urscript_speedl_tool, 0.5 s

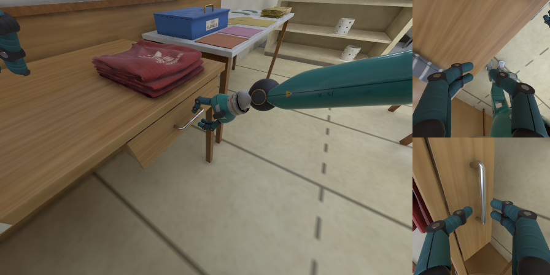R -25 316 384, -68 61 41, 51 80 -32, 32, tips 0 -25 145, 12 24 146, -12 25 146. L -285 72 199, 1 100 -1, 100 -1 9, 28, tips 0 23 146, 12 -22 147, -12 -22 147. Base. Head -5 48. Camera 1043, 0 74 67, 100 0 0

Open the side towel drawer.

speedl(in_tool([0.006, 0.008, 0.068, 0.00, 0.00, 0.00]), a=5) # right
rq_move(195) # right
set_thumb([0.000, -0.009, 0.004]) # right
set_index([0.000, 0.008, 0.002]) # right
set_middle([0.000, 0.006, 0.001]) # right
speedl(in_tool([0.000, 0.000, 0.000, 0.00, 0.00, 0.00]), a=5) # left
rq_move(198) # left
set_thumb([0.000, 0.000, 0.000]) # left
set_index([0.000, 0.000, 0.000]) # left
set_middle([0.000, 0.000, 0.000]) # left
set_base([0.000, 0.000, 0.000])
set_head([0.00, 0.00])
